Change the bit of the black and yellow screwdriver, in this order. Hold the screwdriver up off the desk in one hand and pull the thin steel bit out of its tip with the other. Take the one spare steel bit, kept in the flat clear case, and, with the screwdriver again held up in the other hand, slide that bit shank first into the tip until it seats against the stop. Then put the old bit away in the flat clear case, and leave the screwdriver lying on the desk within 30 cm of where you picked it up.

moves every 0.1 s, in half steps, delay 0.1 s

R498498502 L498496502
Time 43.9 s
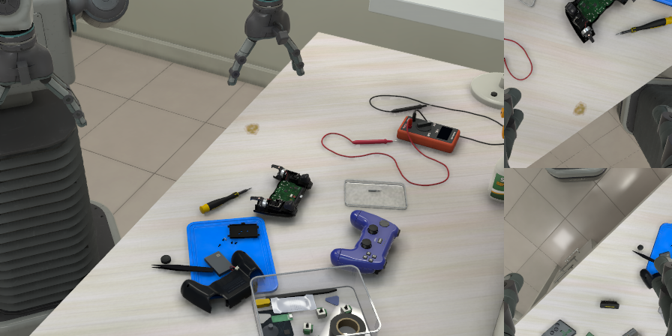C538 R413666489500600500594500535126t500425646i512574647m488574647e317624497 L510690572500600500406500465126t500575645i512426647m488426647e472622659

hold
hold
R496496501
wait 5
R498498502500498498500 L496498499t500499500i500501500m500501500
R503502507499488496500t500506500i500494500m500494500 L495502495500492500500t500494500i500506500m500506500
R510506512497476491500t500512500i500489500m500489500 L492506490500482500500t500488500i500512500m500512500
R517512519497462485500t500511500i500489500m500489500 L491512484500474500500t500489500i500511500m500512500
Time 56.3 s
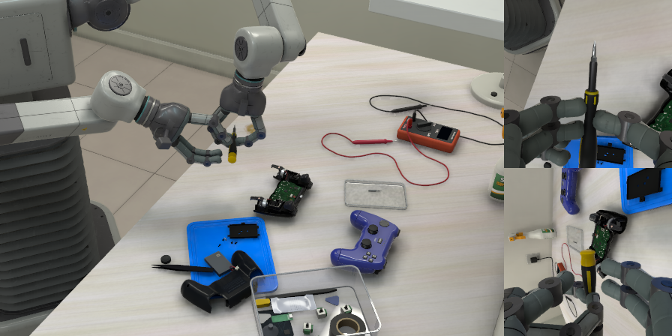C538 R487714537587550496450587498026t500478645i512521646m488521646e350674500 L492720549479598500598521497005t500513629i512491630m488490630e482614628

R514506500
R508504501
R504500501 Lt500493497i500507496m500508496
hold
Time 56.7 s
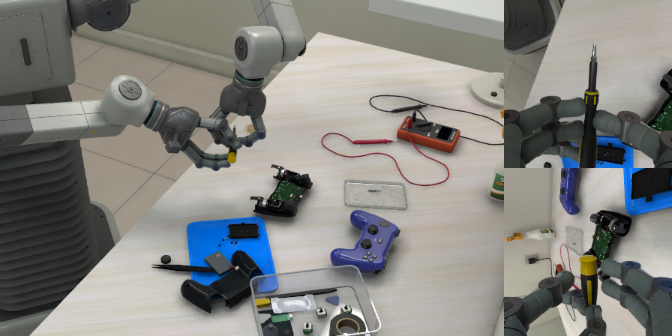C538 R491716537586550496450586497026t500478645i512521646m488521646e352675502 L492720549479598500598521497005t500513629i512491630m488490630e482614628

hold
hold
hold
Rt500502500i500498500m500498500
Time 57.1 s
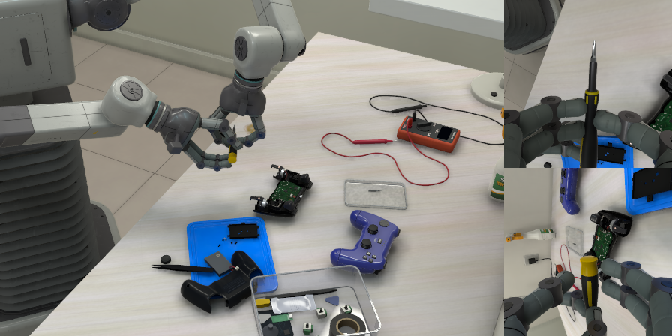C538 R491716537587550496450587497026t500478645i512521646m488521646e353675502 L492720549479598500598521497005t500513630i512491630m488491630e482614628

Rt500504500i500496500m500496500
Rt500504500i500496500m500496500
Rt500504500i500496500m500496500
Rt500504500i500496500m500496500
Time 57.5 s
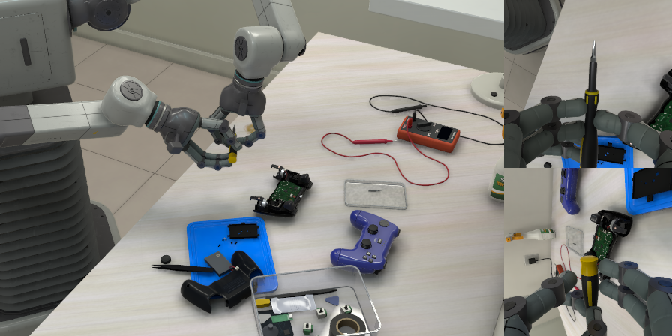C538 R491716537587550496450587497020t500481645i512518646m488518646e353675502 L492720549479598500598521497005t500513630i512491630m488491630e482614628

Rt500504500i500495500m500495500
Rt500504500i500495500m500500501
Rt500505498i500496498m500496498
Rt500517492i500487494m500486494
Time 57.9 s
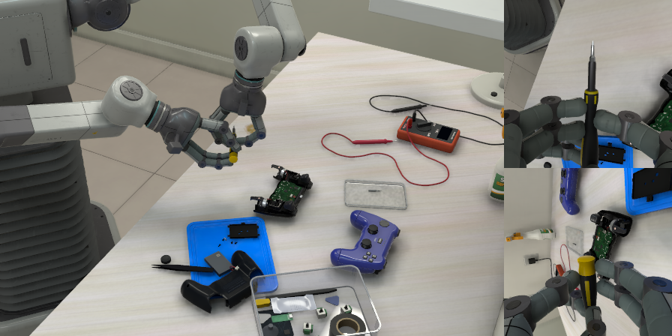C538 R491716537587550496450587497014t500484646i512515647m488516647e353675502 L492720549479598500598521497005t500513630i512491630m488491630e482614628

Rt500528484i500478489m500477489
Rt500530482i500476488m500475488
hold
Ri500476488
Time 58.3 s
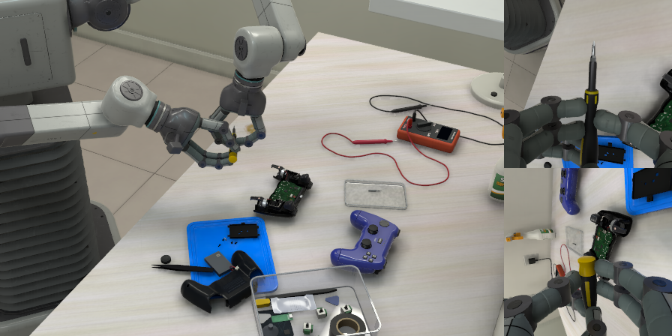C538 R491716537587550496450587497010t500487644i512514646m488514646e353675502 L492720549479598500598521497005t500513630i512491630m488491630e482614628

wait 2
Lt500491495m500506496
R496496501
hold
R495494503
hold
R498496502
hold
Lt500494496i500505497m500505497
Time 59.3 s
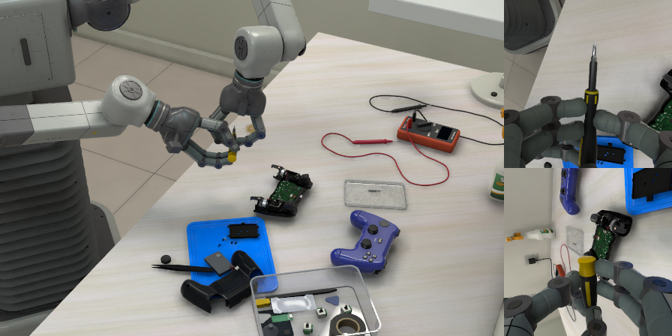C538 R491716537587550496450587497010t500487644i512514646m488514646e353675502 L492720549479598500598521497005t500513630i512491630m488491630e482614628

Lt500498499i500502499m500502499
Lt500501500i500499500m500499500
Lt500501500i500499500m500499500
Lt500502500i500498500m500498500
Lt500502500i500498500m500498500
Lt500505500i500493500m500494500
Lt500504500i500494500
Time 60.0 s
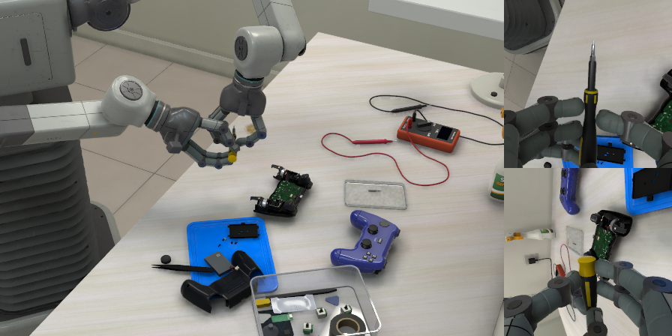C538 R491716537587550496450587497010t500487644i512514646m488514646e353675502 L492720549479598500598521497011t500516630i512488631m488488630e482614628

Lt500502500
hold
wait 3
L499488506
L502480513
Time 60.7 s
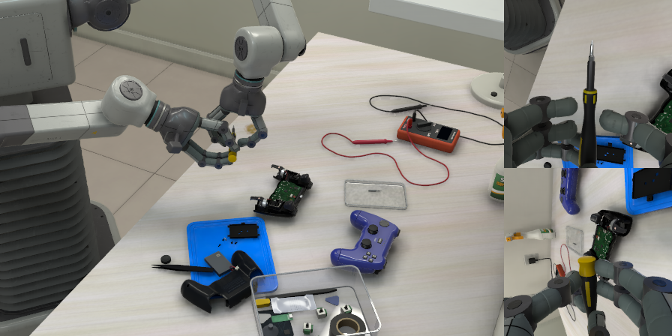C538 R491716537587550496450587497010t500487644i512514646m488514646e353675502 L492720549479598500598521497019t500519630i512483631m488483630e482614628

L503474527
L504470545
L504472568e481504560
L506478580500506500500e482516576
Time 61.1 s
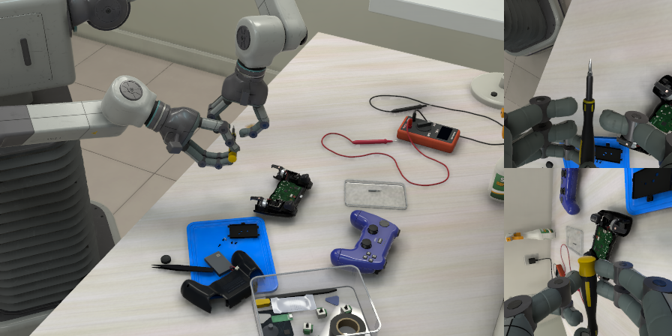C538 R491716537587550496450587497010t500487644i512514646m488514646e353675502 L493715554479598500598521497019t500519630i512483631m488483630e479612634

L505486574496520501500
L502492557491536503500
L500496535487554502500
L499498518483570503500
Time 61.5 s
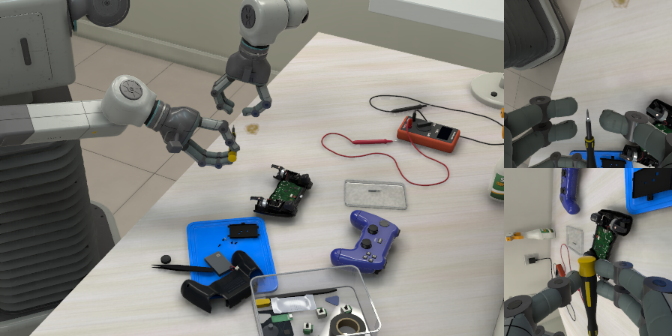C538 R491716537587550496450587497010t500487644i512514646m488514646e353675502 L494712569478597499596522483019t500519630i512483631m488483630e474616650

L497500508481576503500
L497500506481578503500
L497500506479576502500
L497500506477578504500
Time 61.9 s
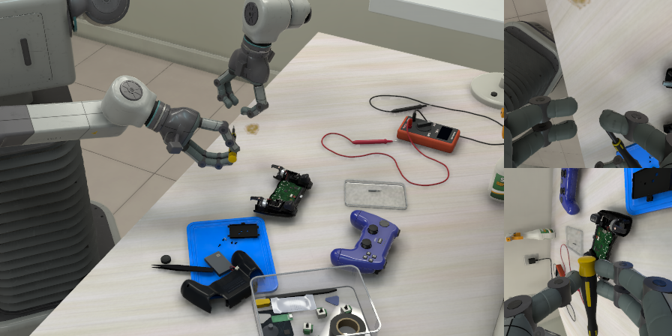C538 R491716537587550496450586497010t500487644i512514646m488514646e353675502 L494713571475597498573518434019t500519630i512483631m488483630e477624656

L495500505477578504500
L495500505477576502500
L495500505475578502500e511526506
Rt500528484m500475488 L497500506475576502500
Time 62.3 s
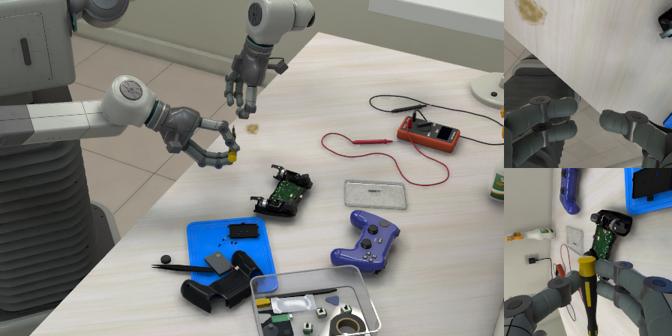C538 R491716537587550496450587497010t500487644i512514646m488514646e353675502 L494714572471596497524505403019t500519630i512483631m488483630e479632660

L497502506475574502500
L497502506473574503500
L494506501477562502500
L491512494482550501500
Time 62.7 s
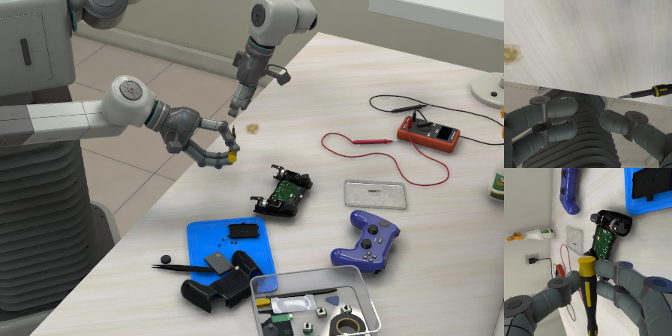C538 R491716537587550496450587497010t500487644i512514646m488514646e353675502 L494715573468595496469486406019t500519630i512483631m488483630e480637662

L490516488490532500500
L489518482494516501500
L491512482
L495504485
